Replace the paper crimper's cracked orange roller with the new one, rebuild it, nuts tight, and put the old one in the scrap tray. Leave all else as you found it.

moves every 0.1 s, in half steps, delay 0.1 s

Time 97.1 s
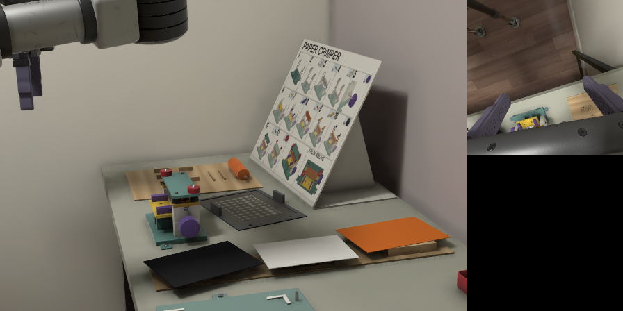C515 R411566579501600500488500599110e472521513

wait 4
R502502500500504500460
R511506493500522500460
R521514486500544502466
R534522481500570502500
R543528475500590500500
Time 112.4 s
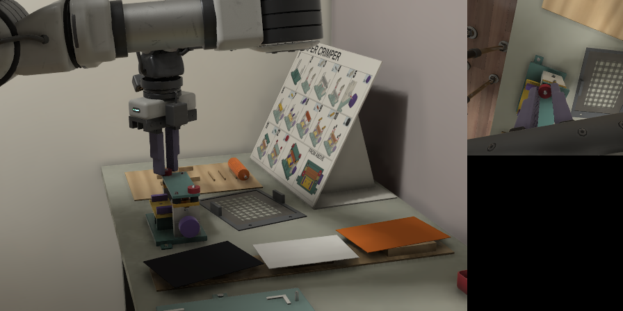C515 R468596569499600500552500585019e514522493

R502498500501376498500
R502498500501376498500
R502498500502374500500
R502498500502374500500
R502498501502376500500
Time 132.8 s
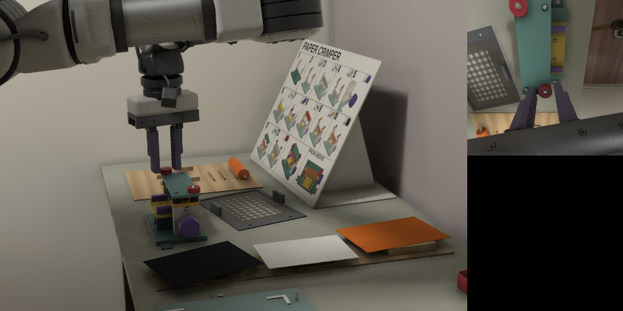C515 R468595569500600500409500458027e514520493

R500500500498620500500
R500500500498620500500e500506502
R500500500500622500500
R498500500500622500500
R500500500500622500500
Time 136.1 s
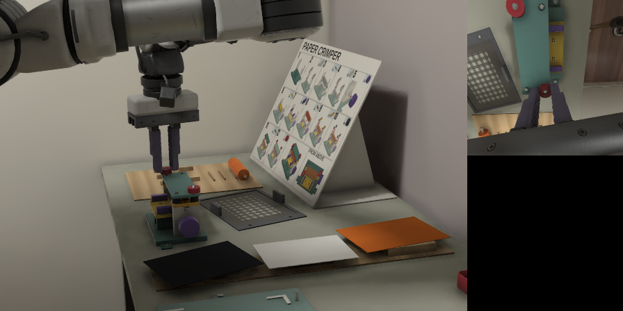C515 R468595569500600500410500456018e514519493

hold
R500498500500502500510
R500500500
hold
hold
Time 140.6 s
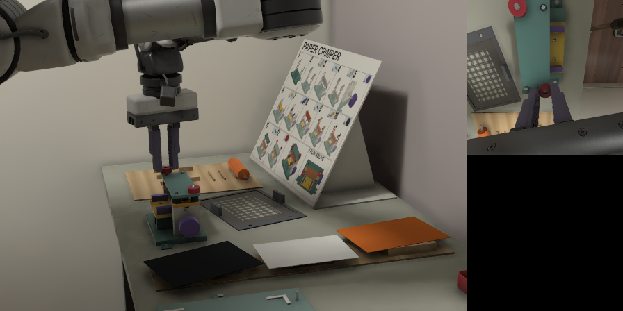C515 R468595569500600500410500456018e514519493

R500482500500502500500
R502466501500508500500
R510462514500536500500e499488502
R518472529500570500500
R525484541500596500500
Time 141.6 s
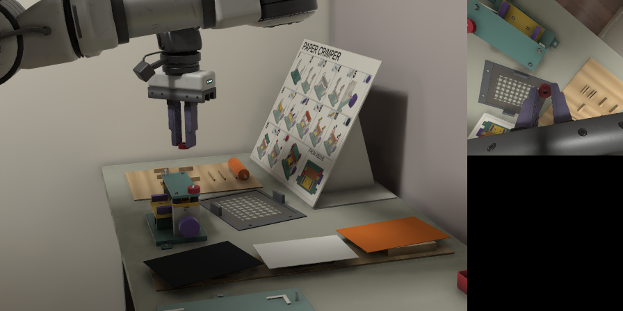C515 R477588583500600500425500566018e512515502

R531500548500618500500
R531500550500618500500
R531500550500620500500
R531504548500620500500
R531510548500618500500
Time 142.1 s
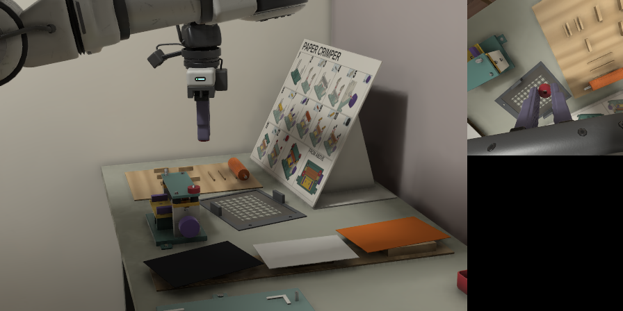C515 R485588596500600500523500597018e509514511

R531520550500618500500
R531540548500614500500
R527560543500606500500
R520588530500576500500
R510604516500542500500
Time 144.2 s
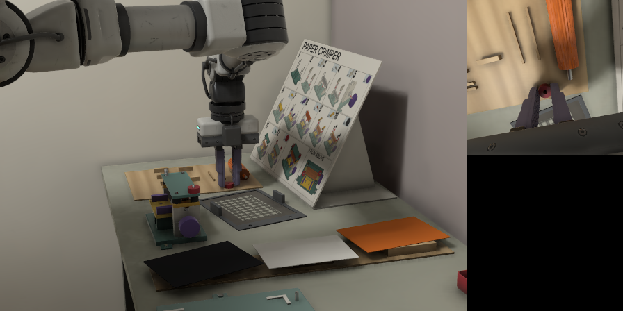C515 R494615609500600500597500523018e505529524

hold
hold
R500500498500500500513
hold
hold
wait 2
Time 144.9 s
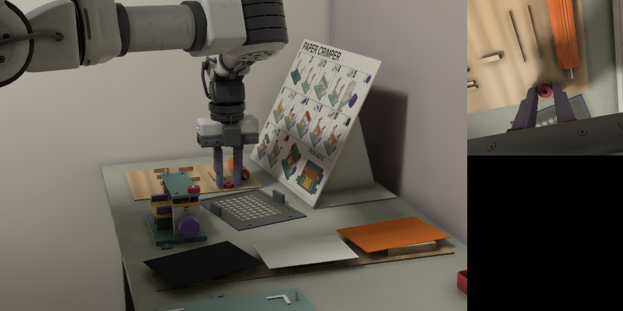C515 R494615609500600500597500523031e505529524

hold
R498492500
R498478500
R500454500
R502432500
R499418494500508500500
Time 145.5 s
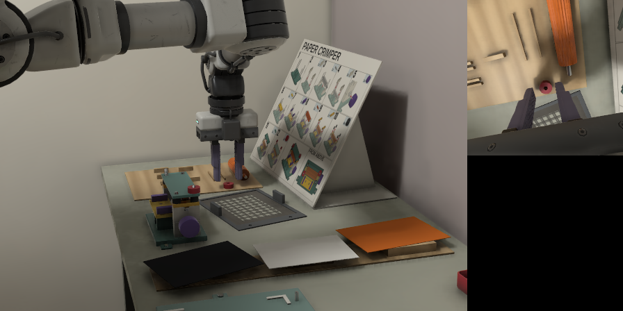C515 R494609609500600500597500523031e506524523

R495416481500524500500
R492426461500548500500
R488448437498576500500
R484470421498596500500
R482488414498606500500
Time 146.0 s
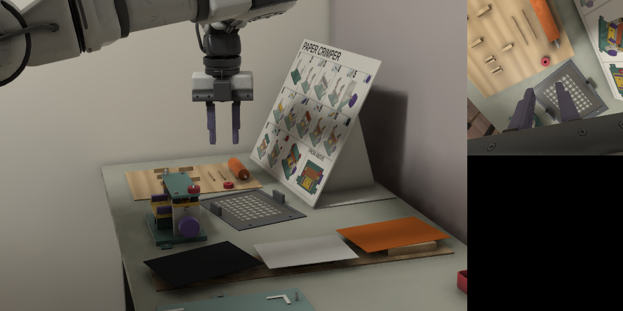C515 R492592601500600500600500491031e508513514

R483498409498610500500
R483502409498612500500
R481500410498612500500
R481500410498610500500
R481500408499610502500e503484421
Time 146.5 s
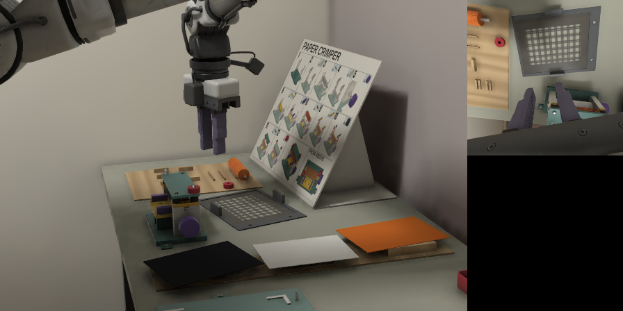C515 R487590576500600500539500408031e510500492

R483502409500612502500e504500417
R483502409500612500500e496490420
R481500410498610500500e494498419
R484504420498600500500e495510425
R489512439499578502500e496512443
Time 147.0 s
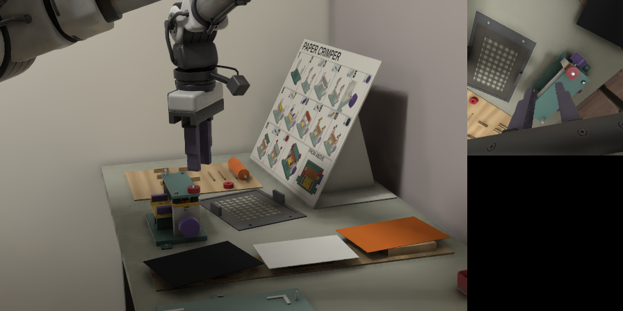C515 R482590552500600500445500417031e510500470

R495520462499550502500e498508468
R498528482498524500500e502514493
R499526494
R498516500
R500508500500500500500
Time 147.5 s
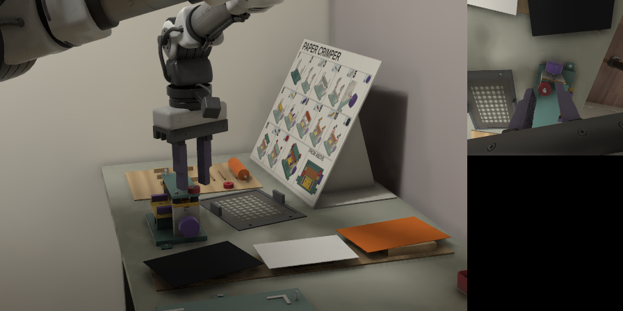C515 R481596545500600500422500438031e510503467

hold
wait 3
R500500500500500500480
hold
R500498500
hold
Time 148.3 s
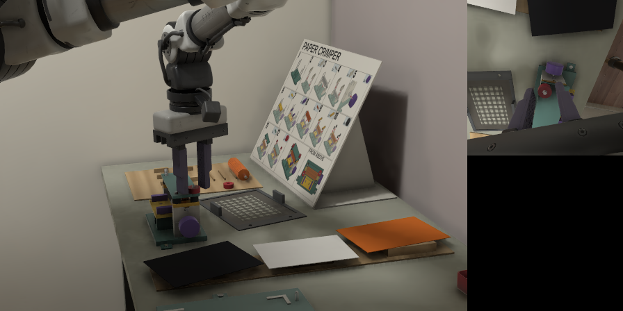C515 R481596545500600500422500438019e510503467

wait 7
R500498500
hold
hold
R500498500500450500500
R500498500500400500500
R500496500500376500500
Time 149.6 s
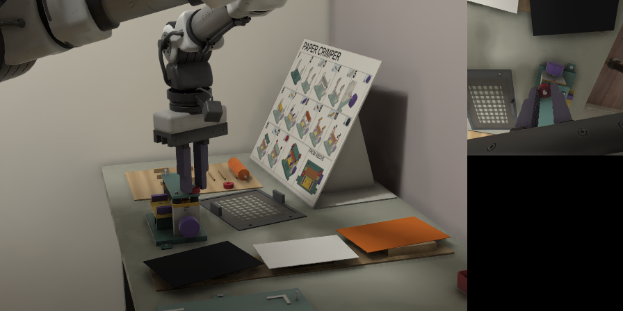C515 R481596545500600500430500429018e510503467

R502496500502376500500
R502496500502376500500
R502496500502374500500
R500496502502374500500
R500496502502374500500
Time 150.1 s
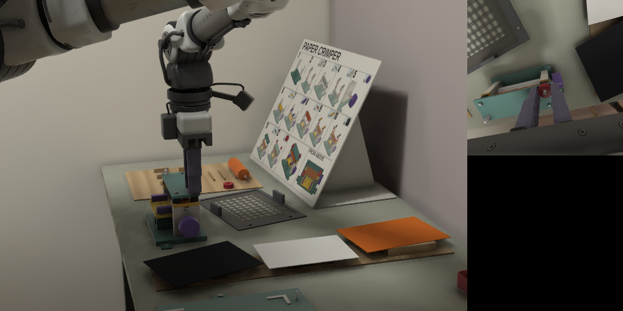C515 R481596545500600499543500410018e510504467

R500496502502376500500
R500496502502376500500
R500496502502374500500
R500496502502374500500
R500496502502374500500
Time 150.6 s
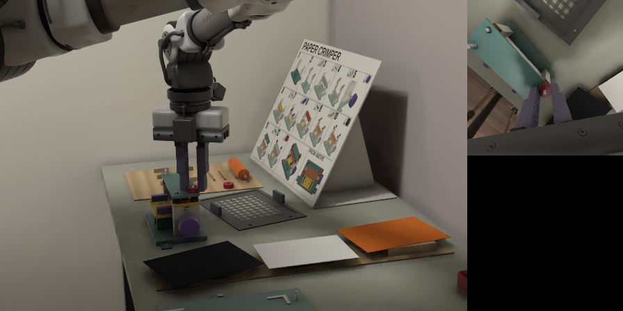C515 R481596545500600499599500488018e511505467

R500496502502374500500
R500496502502374500500
R499496502502376500500
R499496502502376500500
R498496500502374501500
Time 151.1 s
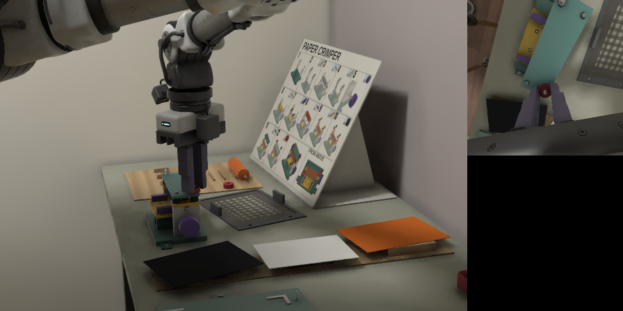C515 R481596545500600499554501584018e511505467

R498496500502374501500
R498496500502374501500
R498496500502374500500
R498496500502376500500
R498496500500376500500
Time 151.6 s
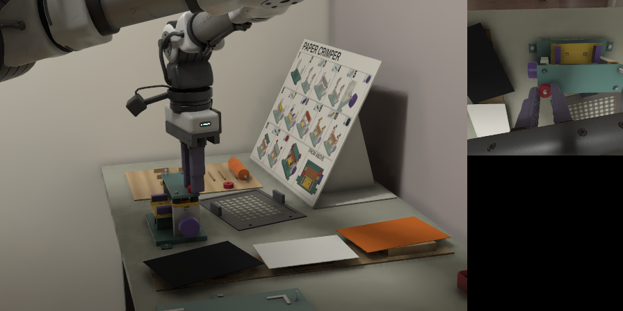C515 R481596545500600500438500578018e511506466

R498496500500374500510
R500496498500374500500
R500496498500384500500
R500496498500426500500
R500498500500470500500
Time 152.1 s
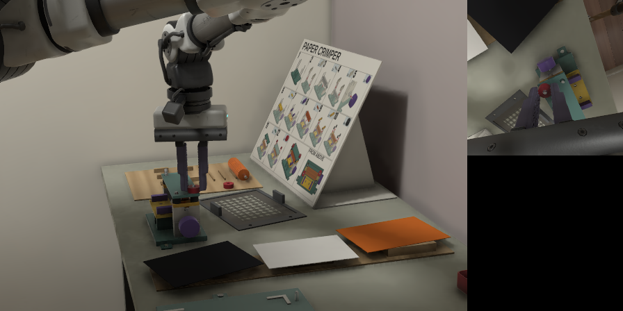C515 R481596545500600500401500484028e511506465

hold
hold
hold
hold
R500500500500550500500
R500500500500600500500
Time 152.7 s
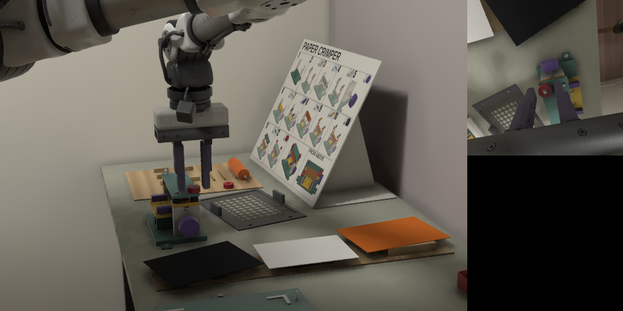C515 R481596545500600500402500481028e511506466

R500500500500624500500
R500500500500624500500
R500500500500624500500
R500500500500624502500
R500500500500626502500
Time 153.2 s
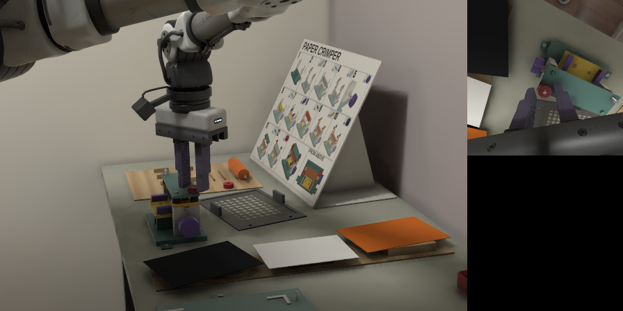C515 R481596545501600500430500571028e511506466

R500500500499626502500
R500500500498626500500
R500500500500624500500
R500500500500624500500
R500500500500626500500
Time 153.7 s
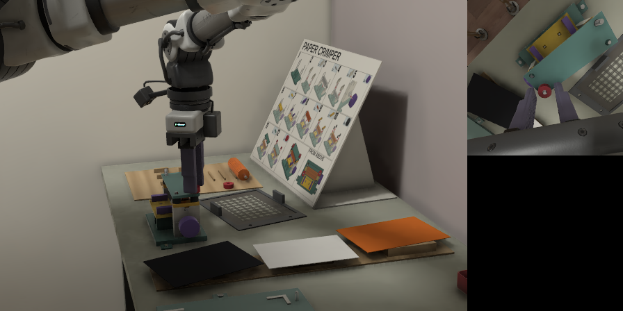C515 R481596545500600500544500590028e510505466

R500500500500626500500
R500500500500624500500
R500500500500624500500
R500500500500626500500
R500500500500626502500
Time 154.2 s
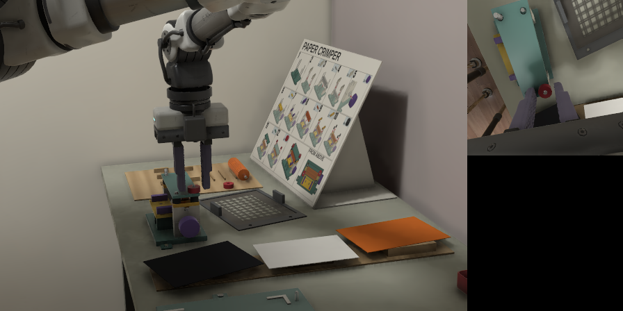C515 R481596545500600500599500511028e510504466

R500500500500626502500
R500500500498624500500
R500500500498624500500
R500500500500626500500
R500500498500626500500
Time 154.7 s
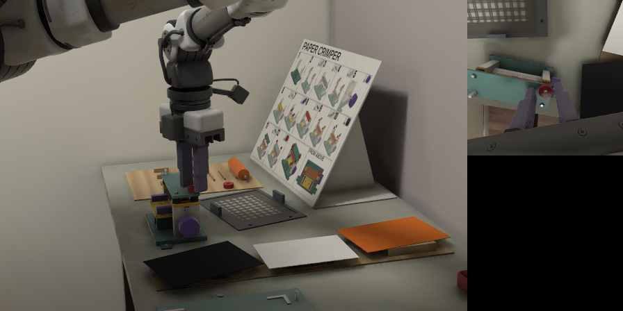C515 R481596545500600500543500410028e510503467

R500500498500624500500
R500502500500624500483
R500502500500626502500
R500500500500618502500
R500498500500576500500
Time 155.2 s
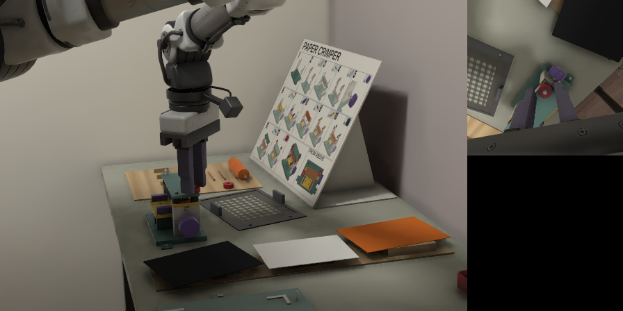C515 R481596545500600500447500415028e510503467

hold
R500498500498504500500
hold
hold
R500498500500500500504
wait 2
R500498500500450500500
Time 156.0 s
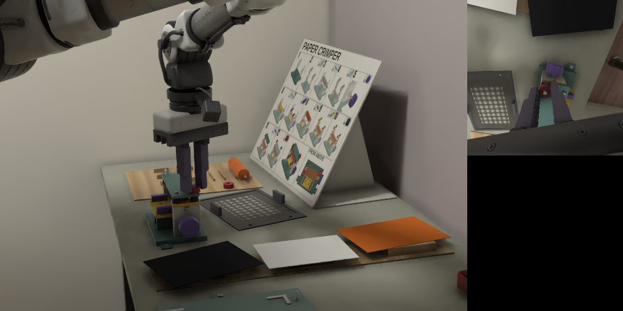C515 R481596545500600500422500438018e510502467

R500498500500400500500
R500498500500376500500
R500498500500376500500
R500498500500376500500
R500498500502376500500
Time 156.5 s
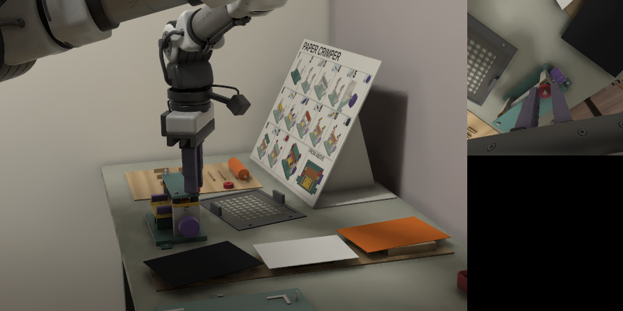C515 R481596545500600500489500401018e510503467

R500498500502374500500
R500498500502374500500
R500498500502374500500
R500498500502376500500
R500498500502376500500
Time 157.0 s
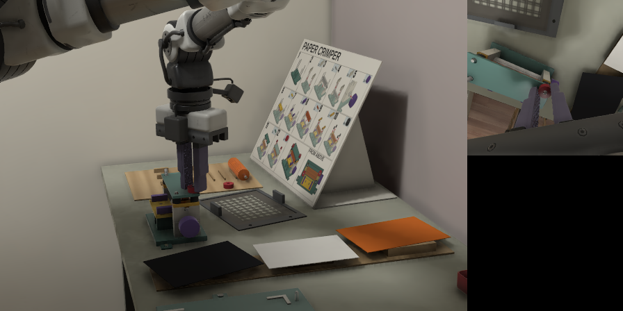C515 R481596545500600500590500456018e510504466

R500498500502374500500
R500498500500374498500
R500498500500374498500
R500498500502374500500
R500498500502376500500
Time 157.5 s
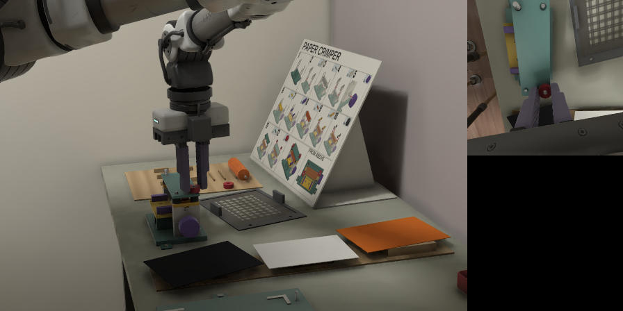C515 R481596545500600499578500562018e510505466

R500498500502376500500
R500498500502374500500
R500498500502374500500
R500498500502374500500
R500498500502376500500
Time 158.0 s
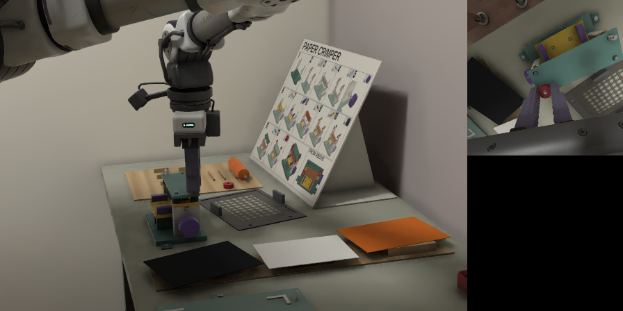C515 R481596545500600500478500598018e511506466

R500498500500376500500
R500498500500374500500
R500498500500374500510
R500498500502376500500
R500498500502384500500
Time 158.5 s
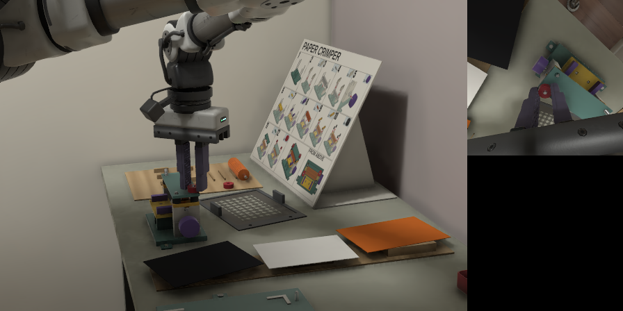C515 R481596545500600500403500523018e511506465

R500498500500424500500
R500500500
R500500500500494498500
hold
R500500500500500500500
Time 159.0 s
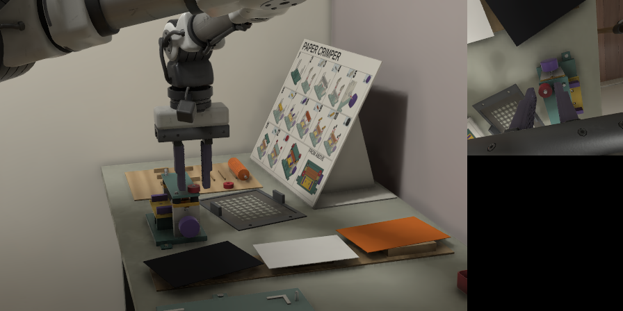C515 R481596545500600500402500478028e511506466

hold
hold
hold
R500500500500550500500
R500500500500600500500
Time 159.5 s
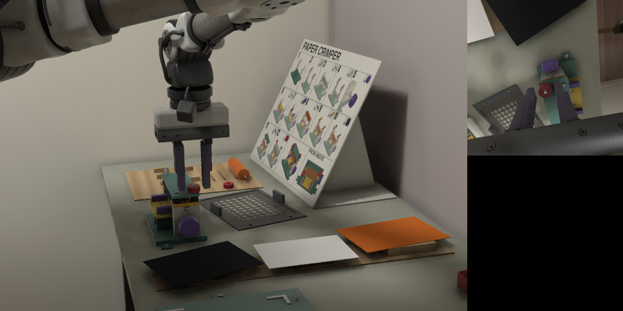C515 R481596545500600500402500481028e511506466

R500500500500624500500
R500500500500624500500
R500500500500626500500
R500500500500626502500
R500500500500626502500
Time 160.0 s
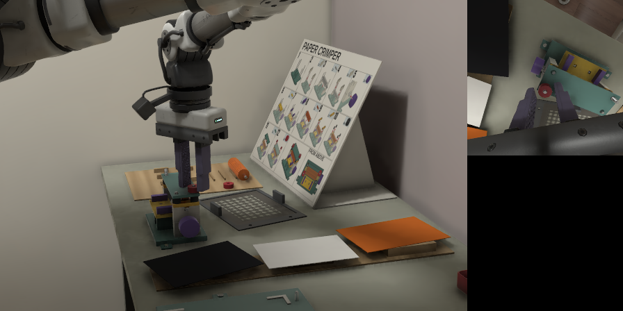C515 R481596545500600500438500579028e511505466

R500500500500624500500
R500500500498624500500
R500500500500624500500
R500500500500626500500
R500500500500626500500
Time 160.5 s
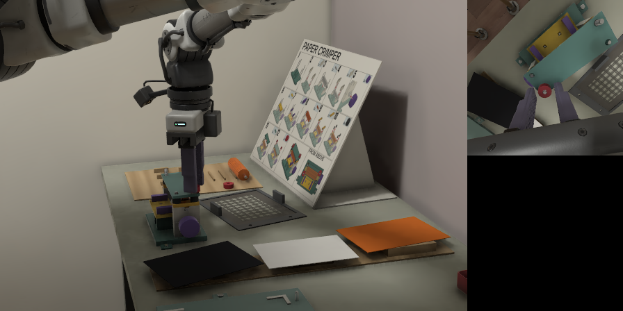C515 R481596545500600500544500590028e510505466

R500500500500626502500
R500500500500624502500
R500500500500624500500
R500500500500626500500
R498500500500626500500
